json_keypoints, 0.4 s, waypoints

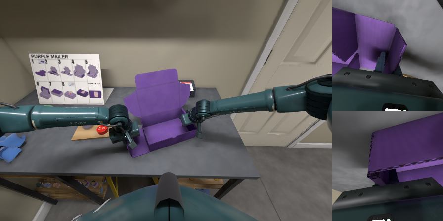R 553 -100 19, 45 17 -88, -37 93 -1, 9. L 432 179 18, 15 7 -99, -38 93 1, 16. Base. Head 1 43. Camera 110 2 520, 73 1 -68, 2 -100 0
{"right": {"points": [500.0, -120.0, 124.3, 558.9, -113.3, 19.0, 548.0, -86.1, 18.7]}, "left": {"points": [414.3, 171.2, 136.2, 425.0, 195.7, 17.9, 438.5, 162.7, 17.6]}, "base": [0.0, 0.0, 0.000], "head": [0.017, 0.750]}

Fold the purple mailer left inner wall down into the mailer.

{"right": {"points": [496.9, -122.1, 106.5, 558.3, -113.4, 2.9, 548.2, -88.5, 2.5]}, "left": {"points": [415.8, 170.8, 134.9, 429.2, 188.0, 16.4, 436.8, 169.5, 16.3]}, "head": [0.015, 0.747]}
